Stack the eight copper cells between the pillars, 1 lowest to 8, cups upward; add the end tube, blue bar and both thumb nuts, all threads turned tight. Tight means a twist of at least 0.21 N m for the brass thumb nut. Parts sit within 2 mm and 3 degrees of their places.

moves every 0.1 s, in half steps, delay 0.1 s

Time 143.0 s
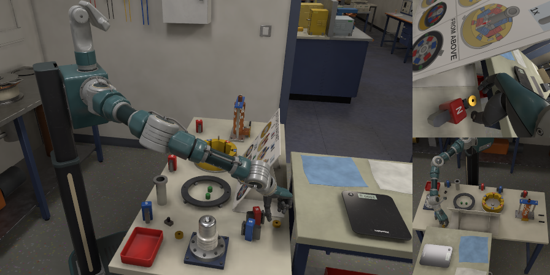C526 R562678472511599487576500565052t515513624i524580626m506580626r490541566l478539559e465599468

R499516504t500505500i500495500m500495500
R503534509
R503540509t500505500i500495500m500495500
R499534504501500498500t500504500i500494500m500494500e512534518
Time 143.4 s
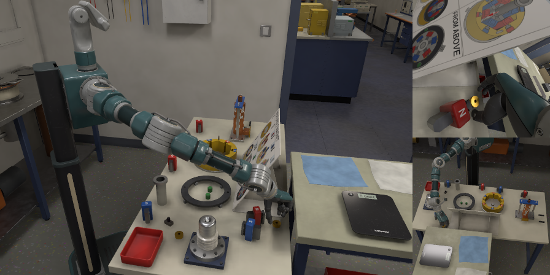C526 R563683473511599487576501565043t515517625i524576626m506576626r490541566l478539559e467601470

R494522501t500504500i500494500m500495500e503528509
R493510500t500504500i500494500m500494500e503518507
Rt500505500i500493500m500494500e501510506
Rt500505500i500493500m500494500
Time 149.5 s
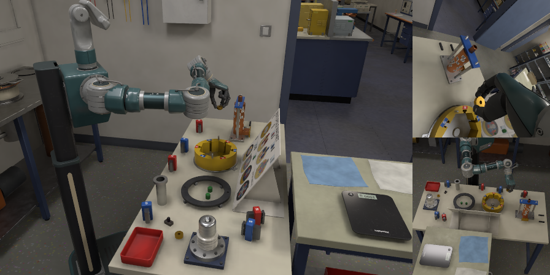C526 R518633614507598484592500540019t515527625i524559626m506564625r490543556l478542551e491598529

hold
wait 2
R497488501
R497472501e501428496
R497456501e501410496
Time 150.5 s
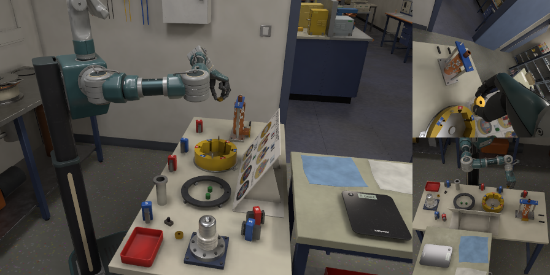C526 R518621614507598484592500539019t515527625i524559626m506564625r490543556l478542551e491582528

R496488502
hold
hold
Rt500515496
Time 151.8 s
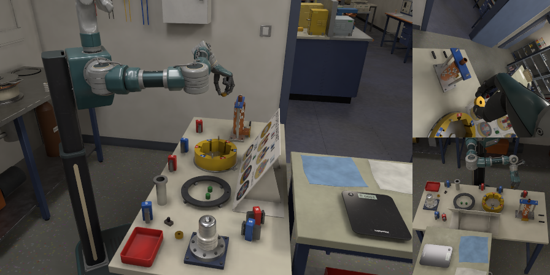C526 R524619622506598483595500532019t515527625i524559626m506564625r490543556l478542551e490578538

B537553463
B538555462
B539556461
B538555462
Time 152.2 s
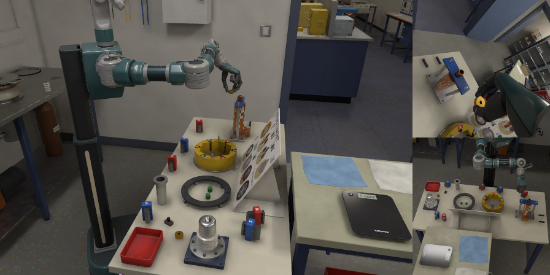C526 R534619633504598483598500522019t515527625i524559626m506564625r490543556l478542551e491578552

B536552464
B533548467
Rt500515496i499496498m500489495 B529542471
B525536475
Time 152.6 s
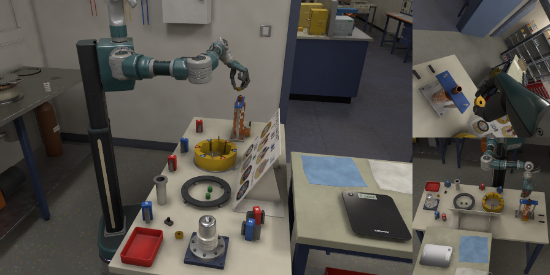C526 R544619642502598483599500511019t515527625i524559626m506564625r490543556l478542551e493578567

B519528480
B513520486
B507511493
hold
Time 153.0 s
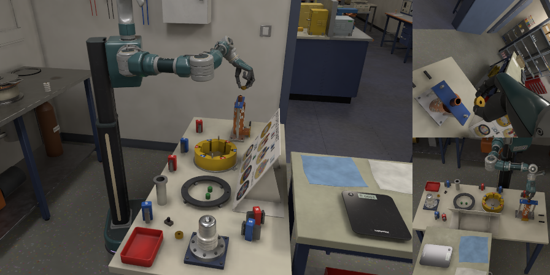C526 R550619646501598482600500506019t515527625i524559625m507564625r490543556l478542551e495578574

hold
hold
hold
hold
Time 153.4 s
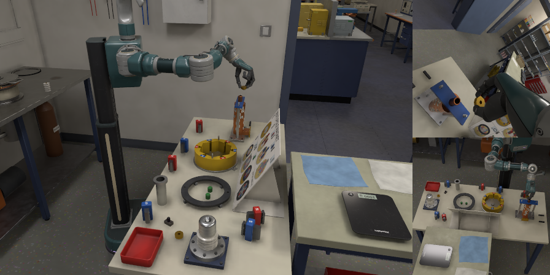C526 R550619645501599483600500506019t515527625i524559625m507564625r490543556l478542551e495578575

R499488509 B500500500
R496478512
R495484528
R496502548
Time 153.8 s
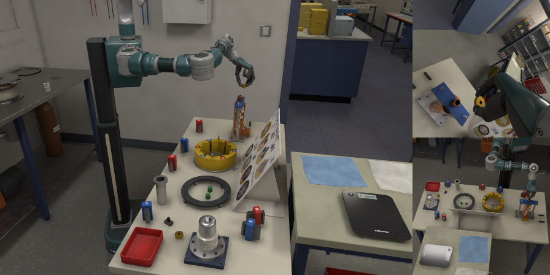C526 R550616647501598483600500506019t515527625i524559625m507564625r490543556l478542551e496577576

R496524570
R494538579
R496550573e513522562
R497556557e508520552
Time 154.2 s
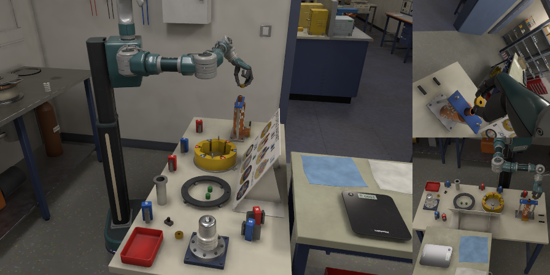C526 R549622662500598482600501506019t515527625i524559625m507564625r490543556l478542551e499579588

R498550535
R496536517
R497516505
hold
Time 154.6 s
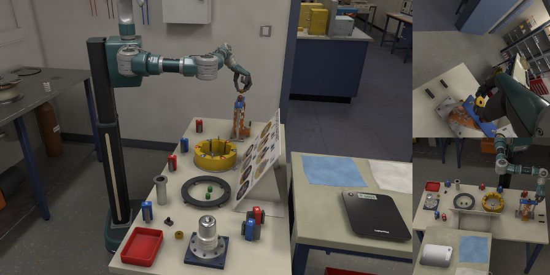C526 R550632668501598482600500506019t515527625i524559625m507564625r490543556l478542551e500583595

hold
Ri500497499
hold
R499498502
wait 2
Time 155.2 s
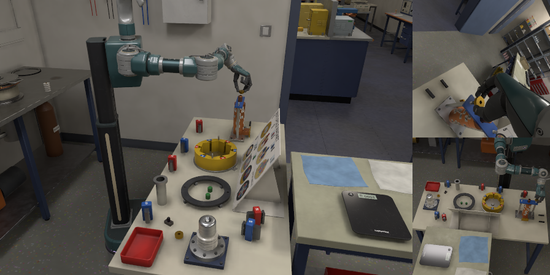C526 R550632668501598483600500506019t515527625i524559625m507564625r490543556l478542551e500584595

hold
R496500502
R497502505
R498506506
R498506506
R498508503
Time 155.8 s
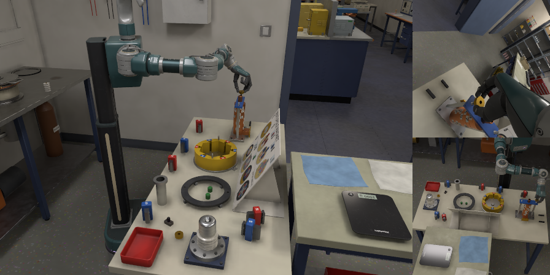C526 R550633669501598483600500506019t515527625i524559625m507564625r490543556l478542551e500584596

R496508502501500498500
R497510501
R497512501
R499512502
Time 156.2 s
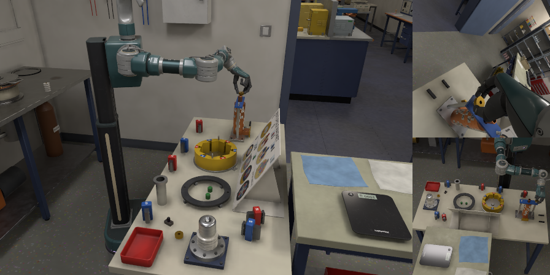C526 R550635669501599483600500506019t515527625i524559625m507563625r490543556l478542551e500585596

R499510502
R497506501
R499498502
hold
hold
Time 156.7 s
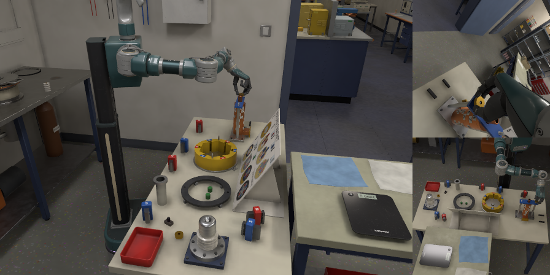C526 R550636669501599483600500506019t515527625i524558625m507563625r490543556l478542551e500586596

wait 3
R498498499t501514497i499498500m499490496
Rt500506499i500499500m500496498
R507500507t500499500i500500499m501500500
R514500519i500501500m500501500
R518500530t500500499i500503500m500503500
R512500535t501502499i500504500m500504500
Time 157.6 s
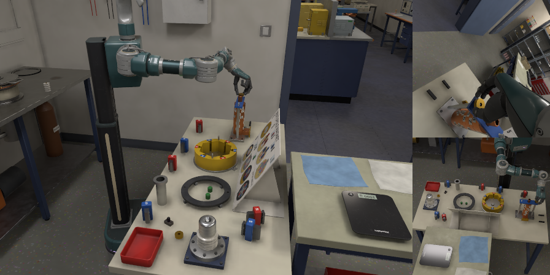C526 R551636670501599483600500506024t514522625i524558624m507563625r490543556l478542551e500586598

R469500527t500500499i500504500m500505500
R428498509t500497500i500511500m500506500r500498503l501498502
R451498473t500498500r500497504l500499502e499496466
R498498447r500498506l501498506
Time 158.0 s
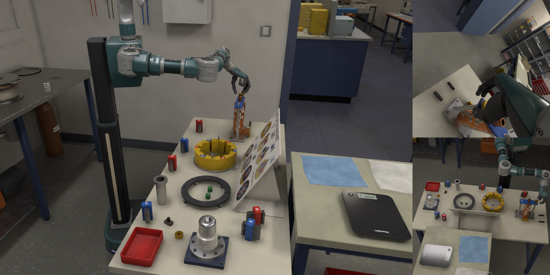C526 R546637675501599483600500506030t515522624i524564625m507569625r490542557l478542551e501587601

R507500430r500499505l500499503
R497502423l501498503
R523502455i499499500m498493499r500500502l501499503
R557502498t500501500i497491500r500500502
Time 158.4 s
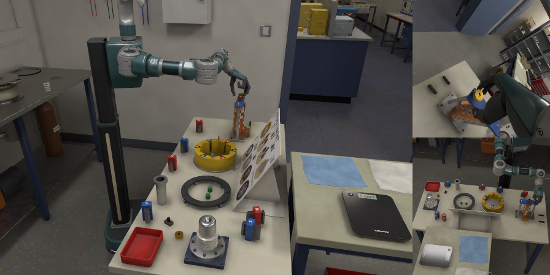C526 R546636664502599483600499506040t515521624i526579625m507574625r490540563l478539556e499586589

R540502537i499497500r500500502
R499502555m500501500r500500502l500500501e506498551
R491500559e506496555
R502500560t507504500i500501500e503498556
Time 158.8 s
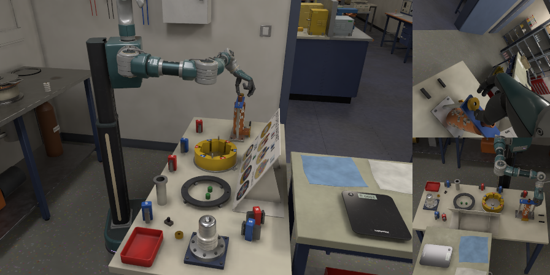C526 R552637666501598483600500506037t509519624i524571625m506571625r490540565l479539559e500587594

R470500543t507507500
R434500515t503504500
R452498474t500501500
R497498444t499499500
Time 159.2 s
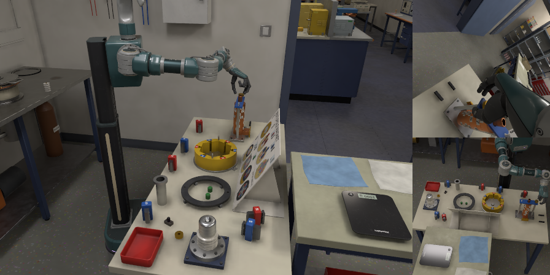C526 R546637676501599483600500506034t516523624i524572625m506572625r490540566l479538559e501587601

R507500430
R498502426t499499500m498494499e491496433
R524502458m499492499e497494476
R559500499i498491499m500497500e504498522
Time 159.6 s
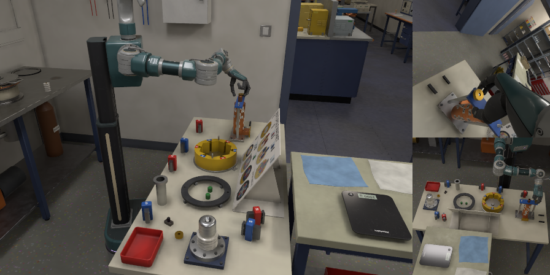C526 R546637663502599483600499506039t516522624i525579626m506574625r490540566l479538559e499587589

R540500537i500496500m500500501e507500543
R497500554i500499500m500501500
R490500561m500501500
R501498562t507504500i500501500
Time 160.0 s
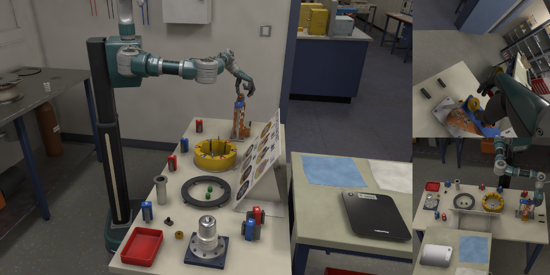C526 R552638666501598483600500506037t509518624i524571625m506571626r490540566l479538559e500587594

R472498544t507507500
R432498514t503504500
R453496473t500501500e499496463
R497498444t499499500
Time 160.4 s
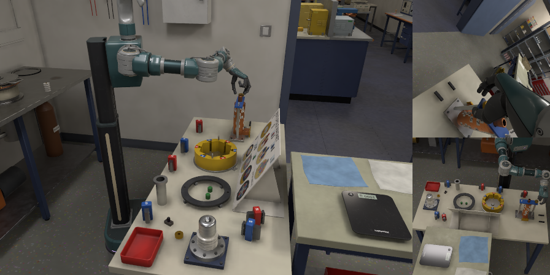C526 R546638676501599483600500506034t516522624i524572625m506572625r490540566l479538559e500588601

R507500430
R496502424m498495499
R524500458t499500500m499493498
R558500501i498492499m500498499
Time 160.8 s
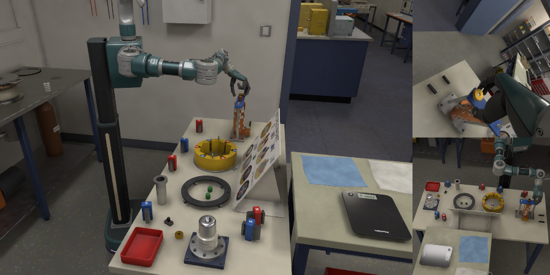C526 R546637663502599483600499506039t516522624i525579626m506573626r490540566l479538559e499587589

R539500539e508496549
R496502555i500499500
R491500559
R502498560t507504500
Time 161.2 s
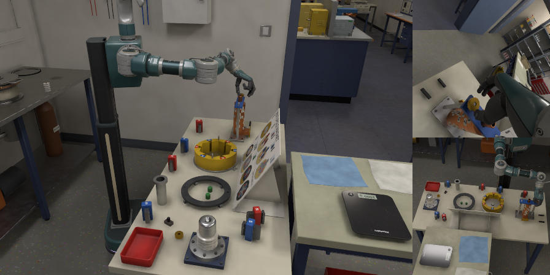C526 R552637666501598483600500506038t509518624i523571625m506571625r490540566l479538559e500586595

R472498544t507507499
R432500514
R453498473t500501500m500501501e499496463
R497496444
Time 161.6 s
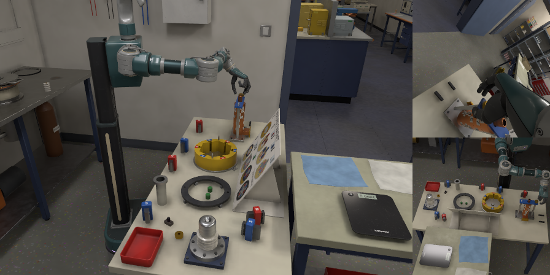C526 R546638676501599483600500506033t517523624i524571625m506571625r490540566l479538559e500588601

R506498431
R489502424t499499500m498495499
R480502448i499498500m499492498
Ri498490499m500497499
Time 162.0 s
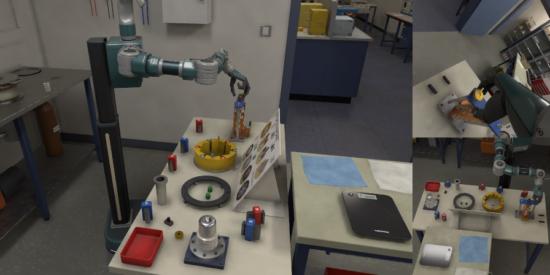C526 R546637664502599483600499506040t516522624i525580626m506574626r490540566l479538559e499587589

Ri499491499m500499500
Ri500497499m500501500
Ri500499500
hold
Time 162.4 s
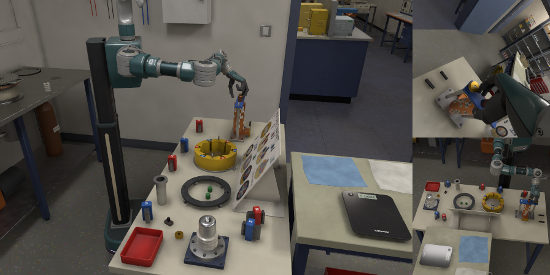C526 R544637660501599483600500505034t515522624i523570625m506571625r490540566l479538559e499587586

R520500506
R562500516i501501500
R562500530
R515500545e505498542
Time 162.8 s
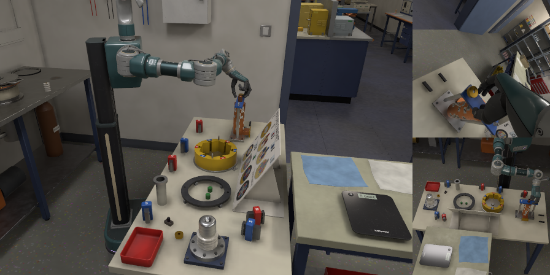C526 R550637661501599483600500506034t515522624i523570625m506572625r490540566l479538559e499587589

R487498554i500501500e504494544
R498496562t506503500
R490498554t507506500
R447500531t505508500
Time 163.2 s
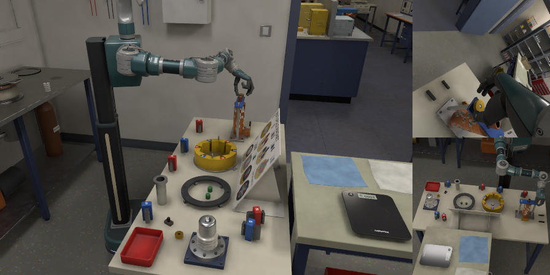C526 R552637671501599483600500506040t513517624i524572625m506572625r490540566l479538559e500587599

R436498495t501502500
R479496456t499500500
R505498436e495498441
R498502421e493492432
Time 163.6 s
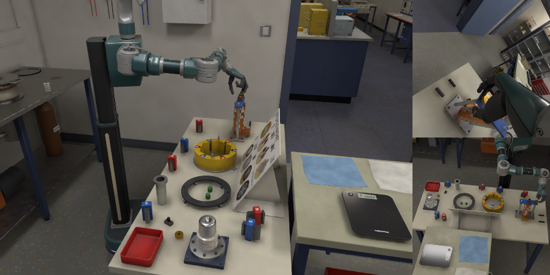C526 R545637673502599484600499507035t516523624i524572625m508574625r490540566l479538559e500587597

R506502439m498493499e495496455
R548502477i498492499m499495499e500502500
R554498520i499493499m500499500
R513502548i500498500
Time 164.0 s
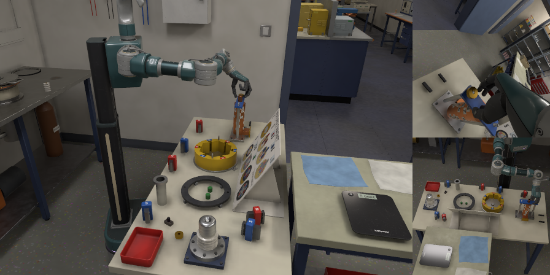C526 R550637661501599484600499506035t515522624i524573625m506571625r490540566l479538559e499586588

R489500558i500500501
R500498563
R492498553t507505500i500501500
R447500531t505507499e501496513
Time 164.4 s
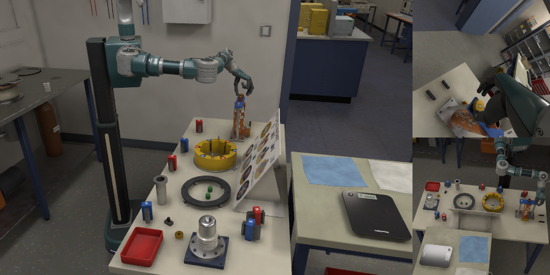C526 R552637671501599483600500506039t512517625i524571626m506571625r490540566l479538559e500587599

R436498495t501502500e499500480
R479496456t499500500e498498457
R507498437
R498502421
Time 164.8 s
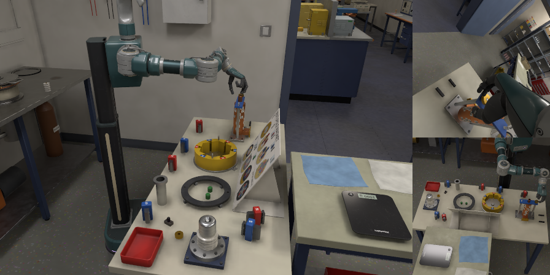C526 R545637673502599484600499507035t516523624i524572625m508573625r490540566l479538559e500587597

R506504439
R546504476i498493499m499495499
R554500520i499492499m500499500
R515500549i500498500
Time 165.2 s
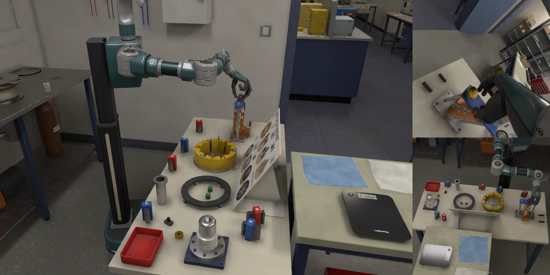C526 R550637661501599484600500506035t515522624i524573625m506572625r490540566l479538559e499587588

R491500559m500501500e504496547
R500498563i500501500
R491498552t507505500i500501500
R447500531t505507500
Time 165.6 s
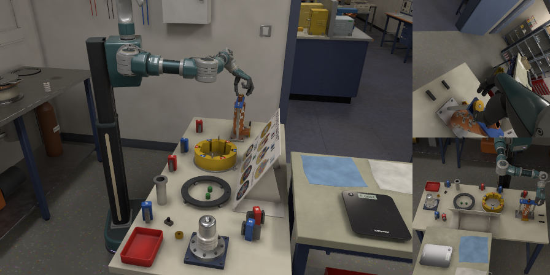C526 R552637671501599483600500506040t512517625i524571625m506572625r490540566l479538559e500586599

R439498494t501502500
R479496456t499500500
R505498436e495498441
R497500423e491494428
